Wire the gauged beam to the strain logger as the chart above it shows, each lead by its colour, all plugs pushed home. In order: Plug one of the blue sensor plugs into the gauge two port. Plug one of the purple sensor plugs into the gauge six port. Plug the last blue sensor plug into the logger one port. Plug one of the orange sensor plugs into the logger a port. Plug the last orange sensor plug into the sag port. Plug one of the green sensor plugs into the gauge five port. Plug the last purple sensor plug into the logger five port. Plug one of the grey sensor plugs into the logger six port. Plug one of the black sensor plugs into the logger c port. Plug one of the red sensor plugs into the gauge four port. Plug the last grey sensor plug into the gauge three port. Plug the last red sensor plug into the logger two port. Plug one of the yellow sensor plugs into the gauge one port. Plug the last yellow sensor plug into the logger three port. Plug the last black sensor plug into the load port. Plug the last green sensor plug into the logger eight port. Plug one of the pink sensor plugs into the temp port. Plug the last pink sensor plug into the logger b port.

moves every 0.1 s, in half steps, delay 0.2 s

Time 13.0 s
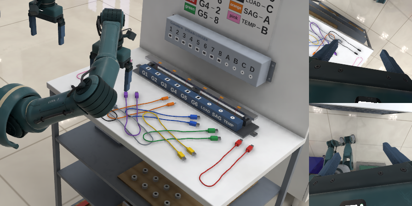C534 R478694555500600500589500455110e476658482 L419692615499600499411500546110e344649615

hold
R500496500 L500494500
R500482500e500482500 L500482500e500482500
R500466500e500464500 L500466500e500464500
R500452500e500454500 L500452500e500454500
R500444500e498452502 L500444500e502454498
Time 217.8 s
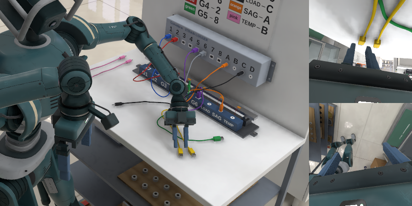C534 R470673441500600500477500403110e399637427 L544769570508571430599500512026e492695658

L500514500
L500508500
hold
hold
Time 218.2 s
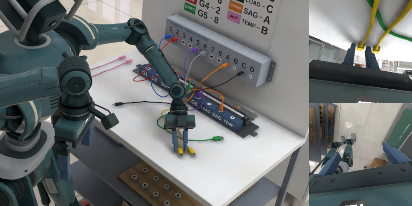C534 R470673441500600500477500403110e399637427 L544773570508571430599500512026e493696657

hold
hold
L500502500500500500474
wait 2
L502500500
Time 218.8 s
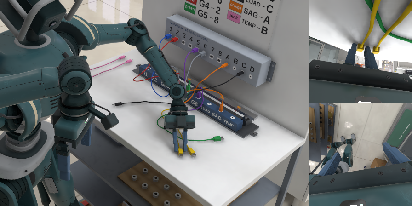C534 R470673441500600500477500403110e399637427 L544773570508571430599500512017e493697657

L502496500
L500480500
L498456500
L500428500
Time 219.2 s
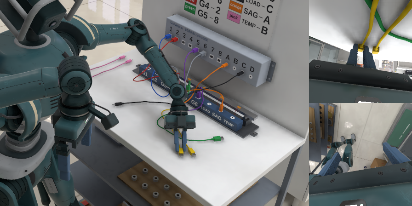C534 R470673441500600500477500403110e399637427 L544772570508571430599500512015e493697656

L500408498500498502500
L502396496502492502500e487452519
L502396496506482502500e487450517
L502404496510472504500e489450514
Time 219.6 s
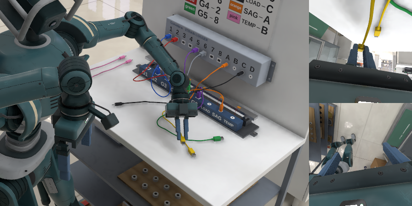C534 R470673441500600500477500403110e399637427 L544756570509571430599500513015e491691660

L498416500514464505500
L493424514516458507500
L485428529516452509500
L480438545516446511500
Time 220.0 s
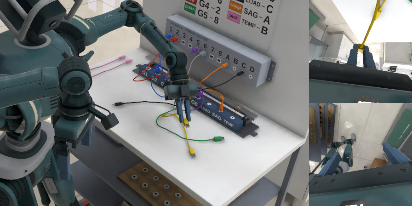C534 R470673441500600500477500403110e399637427 L544737570522577440594500534015e488680663

L474452555519444513500
L470468561517444515500
L468478565515442519500
L466486565513442522500
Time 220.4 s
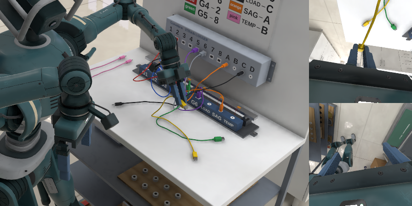C534 R470673441500600500477500403110e399637427 L540724580534586462574500567015e483676666

L466490563513442524500
L468494563509442524500
L468496561507442524500
L468498561505442526500
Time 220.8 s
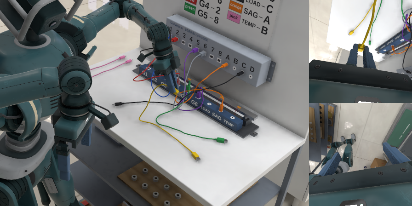C534 R470673441500600500477500403110e399637427 L533721594533593485540500592015e479675668

L470500561503442526500
L472504559499442526500
L472504559497442526500
L474504559495444526500
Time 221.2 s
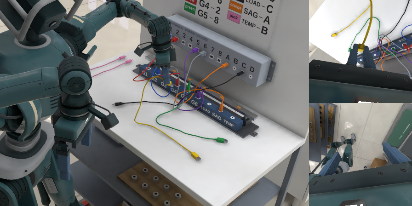C534 R470673441500600500477500403110e399637427 L527720607519598500498501600015e476675670

L474504559493444524500
L476508559491444522500
L476508561489442520500
L478508561485442519500
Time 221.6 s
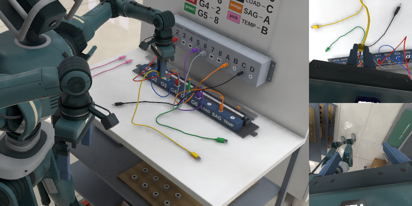C534 R470673441500600500477500403110e399637427 L521721619501600500457501590015e470678673

L478510561485444519500
Re498500500 L478512561483446517500e444530512
L480514559480444513500
L480514559478444511500
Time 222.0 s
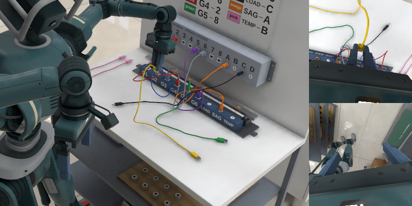C534 R470673441500600500477500403110e399637427 L516723632489599487424500565015e459682676

L478516563480444511500
L480518563478444509500
L482520563478446505500e438532496
L482520565478446503500e436536492
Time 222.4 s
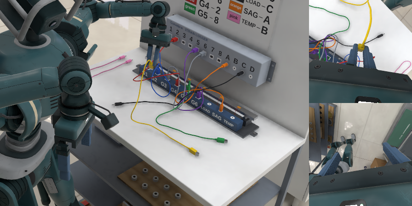C534 R470673441500600500477500403110e399637427 L512726645491594468404500528015e446688678

L482522567478446501500
L483524569478446497500
L483526571478446495500
L481528575478446493500
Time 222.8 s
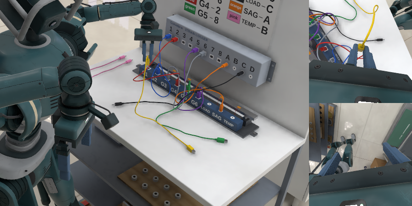C534 R470673441500600500477500403110e399637427 L509730659506587452401500488015e433695676

L481532577480448493500e451536478
L481536583482448491500e459538477
L485538585484450489500e467534479
L489544584488460490500e487528486
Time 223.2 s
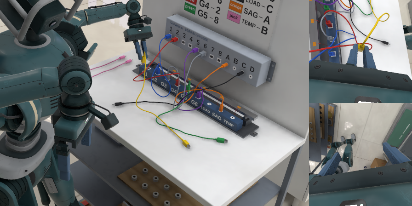C534 R470673441500600500477500403110e399637427 L505736675531578446413500451015e421701673

L497548578492472492500
L508548556496484496500
L515540531
L512522512
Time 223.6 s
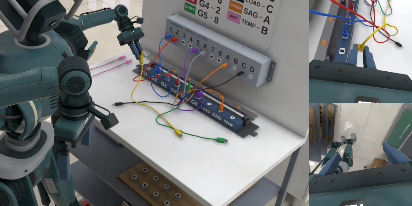C534 R470673441500600500477500403110e399637427 L503746692550571450429500430015e418707670

hold
L500502500
hold
L502500502
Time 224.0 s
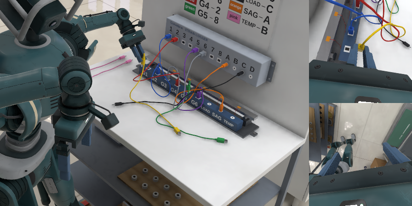C534 R470673441500600500477500403110e399637427 L505750695550571451430500429015e422708670

L510502508
L519504515500502502500
L527506521502502502500
L527510523
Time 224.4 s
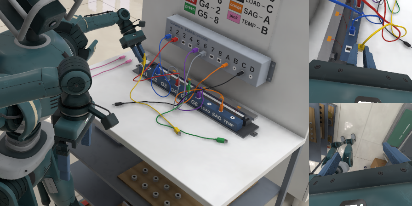C534 R470673441500600500477500403110e399637427 L506751696550571451430500429015e423708671

L521512519502500502500
L515514515
L508514508
L504514502
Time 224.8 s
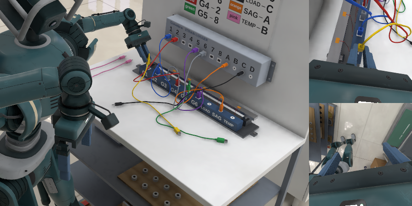C534 R470673441500600500477500403110e399637427 L511753700548573451429500430015e431706673

L500512500
L500510500
L500510500
L500510500
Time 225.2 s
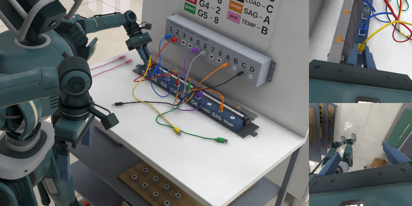C534 R470673441500600500477500403110e399637427 L512755701548573451429500429015e433706673

hold
hold
hold
L500512500
L500516500
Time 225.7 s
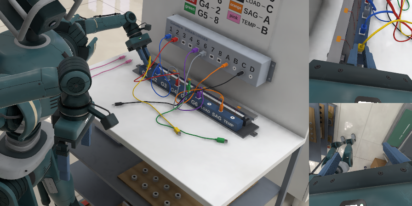C534 R470673441500600500477500403110e399637427 L512756701549572451429500429015e434707673

L500518500
L500520498
L500524498
L500528498
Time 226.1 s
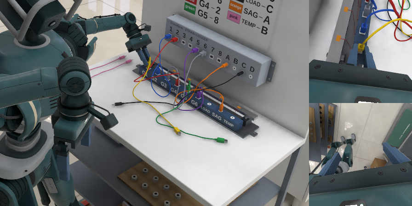C534 R469673441500600500477500403110e399637427 L512757701549572451429501429015e434707673

hold
hold
hold
L498512500502500504511
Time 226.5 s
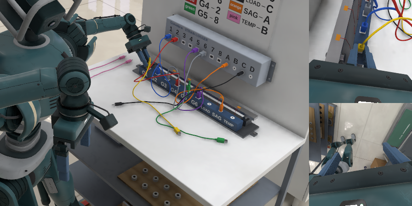C534 R469673441500600500477500403110e399637427 L512758701550572451429501429015e435708673

L498504500
hold
L498494500
hold
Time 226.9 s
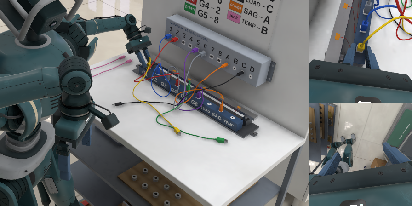C534 R470673442500600500477500403110e399637427 L512759701548573452429500429026e434708673

hold
hold
hold
hold
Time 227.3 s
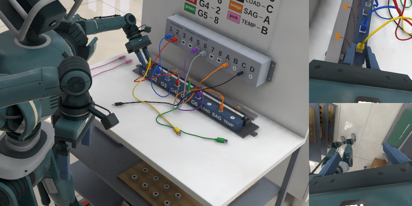C534 R470673441500600500477500403110e399637427 L511759701548573452429500429026e434707673

L490484510
L479468521
L463448521
L455438516500504502500
L456450504506524506500
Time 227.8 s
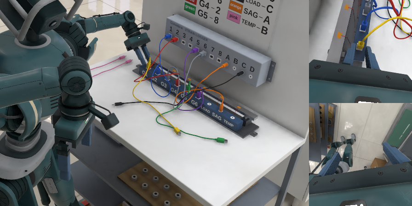C534 R470673441500600500477500403110e399637427 L509755703548573452429500429026e433706674

L466470489512544510500
L479484477518554511500
L485492471520556511500
L493494464520556509500
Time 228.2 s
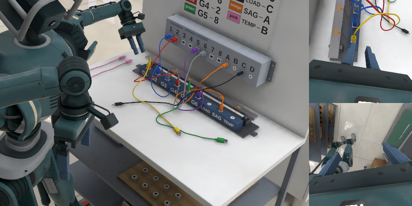C534 R470673441500600500477500403110e399637427 L501745704538577448419500441026e431700675

L501496460520556507500e514488503
L508498454522556505500e512492504
L512498452522556503500e506490502
L514498447522556501500e506490502
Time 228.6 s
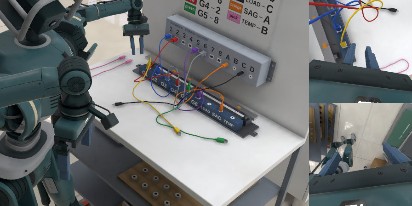C534 R470673441500600500477500403110e399637427 L499744697511586451402500479026e434695676

L516500445520554497500
L518502445520554495500
L520502443520554493500
L524502441520554491500
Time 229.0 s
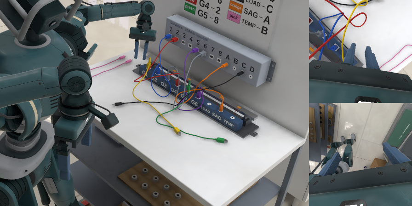C534 R470673441500600500477500403110e399637427 L502744686493593464402500520026e435693677

L526502439520554489500
L526504439518552487500e516496501
L528504439515552485500e512498502
L528506437513554485500e514496501
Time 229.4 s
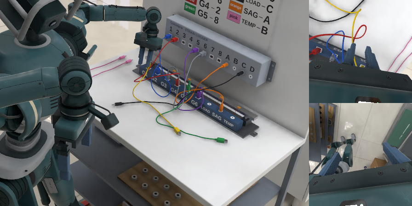C534 R470673441500600500477500403110e399637427 L506745674488598483418500557026e437691677

L528506437511554484500e518498499
L530506437511554482500
L532508435509554482500
L532510433507554480500
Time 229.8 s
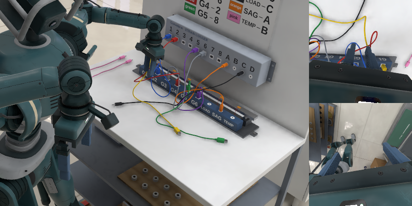C534 R470673441500600500477500403110e399637427 L512746660495600497446500584026e441690678

L532508433505554480500
L532508435503554480500
L534510435501554478500e520498499
L534512435499552478500e520498499
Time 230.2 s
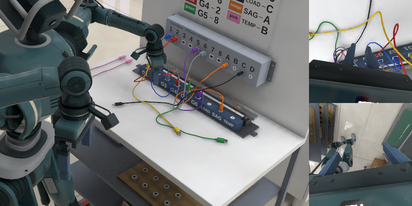C534 R470673441500600500477500403110e399637427 L519748646509600502483499599026e445688678

L534512433495554478500e520494499
L534514433493554480500e526492497
L534516433493554480524
L536516435491554480500
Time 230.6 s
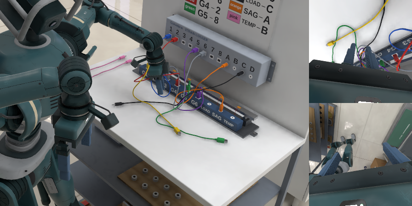C534 R470673441500600500477500403110e399637427 L526750633524597495523500597026e450687678

L534520437489554482500
L532522439487554482500
L532524439485554485500
L530526447485550487500
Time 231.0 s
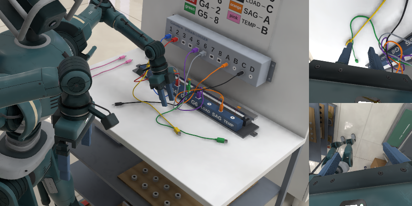C534 R470673441500600500477500403110e399637427 L533754618531592477559500581046e458684676

L526528455488542488500
L519530465490528492500e543500482
L513530475494516496500e535506485
L508520488
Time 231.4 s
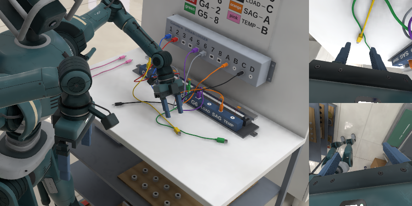C534 R470673441500600500477500403110e399637427 L539760607528586457584499555050e469682673

hold
L500500500500500500500
hold
hold
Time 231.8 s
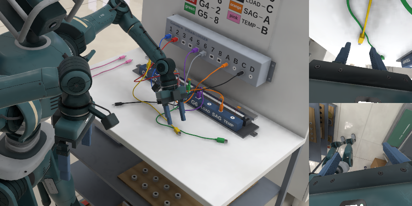C534 R470673441500600500477500403110e399638427 L541764604527584453587499549050e474682671

L498512490
L495524482498502500500
L493528478
L493526480
L491518484
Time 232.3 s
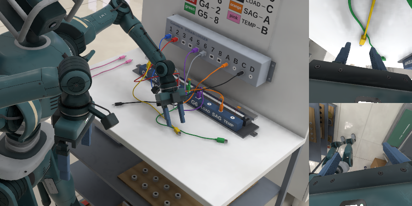C534 R470673441500600500477500403110e399638427 L540767602526584452588500548050e476682670

Re500500498 L492506490e500508500
L492498496e492508502
L490494496e490504504
L490492494
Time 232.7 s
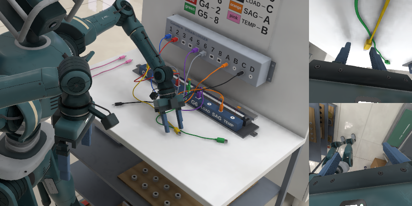C534 R470673441500600500477500403110e399638427 L539770598526584452588500547050e478683669

L488492494
L488494492
L488494492
L492480496
